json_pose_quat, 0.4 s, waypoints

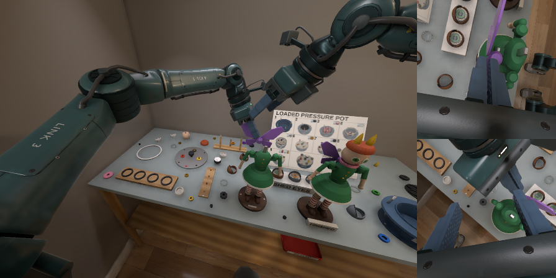R 495 -43 1152, 38 44 -81, 76 -65 0, 65. L 561 -46 1039, -1 -51 -86, -100 3 0, 2. Base. Camera 116 20 1287, 82 19 -54, 22 -97 0
{"right": {"position": [0.495, -0.043, 1.152], "rotation": [0.127, -0.864, -0.402, -0.277], "gripper": 0.065}, "left": {"position": [0.561, -0.046, 1.039], "rotation": [0.189, 0.671, -0.693, 0.185], "gripper": 0.002}, "base": [0.000, 0.000, 0.000]}

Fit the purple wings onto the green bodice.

{"left": {"position": [0.551, -0.063, 1.026], "rotation": [0.187, 0.670, -0.696, 0.181], "gripper": 0.000}}
